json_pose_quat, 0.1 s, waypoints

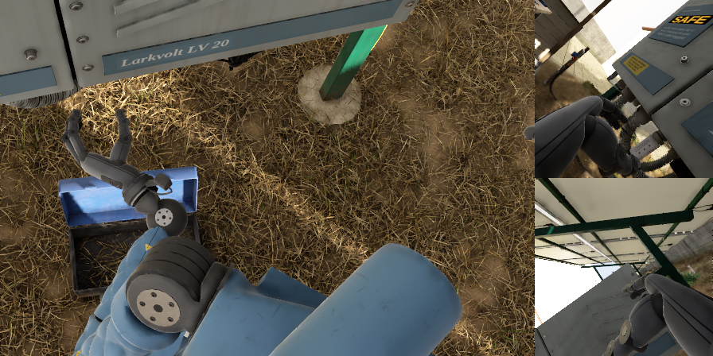R 451 -51 1472, -19 98 -11, 92 22 32, 96, tips 17 -13 122, 29 106 124, 6 107 125, -18 107 121. L 273 527 1046, 82 58 1, 58 -82 0, 58, tips 17 -9 124, 27 -84 125, 6 -84 125, -16 -85 121. Camera -98 202 2145, 36 1 -93, 45 -88 17
{"right": {"position": [0.451, -0.051, 1.472], "rotation": [0.439, -0.371, -0.644, -0.504], "gripper": 0.096, "thumb": [0.017, -0.013, 0.122], "index": [0.029, 0.106, 0.124], "middle": [0.006, 0.107, 0.125], "ring": [-0.018, 0.107, 0.121]}, "left": {"position": [0.273, 0.527, 1.046], "rotation": [0.214, -0.672, -0.213, -0.676], "gripper": 0.058, "thumb": [0.017, -0.009, 0.124], "index": [0.027, -0.084, 0.125], "middle": [0.006, -0.084, 0.125], "ring": [-0.016, -0.085, 0.121]}}

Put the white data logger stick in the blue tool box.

{"right": {"rotation": [0.439, -0.371, -0.644, -0.505]}, "left": {"position": [0.286, 0.536, 1.046], "rotation": [0.209, -0.673, -0.211, -0.677], "gripper": 0.054, "thumb": [0.017, -0.012, 0.124], "index": [0.027, -0.082, 0.125], "middle": [0.006, -0.083, 0.125], "ring": [-0.016, -0.082, 0.121]}}
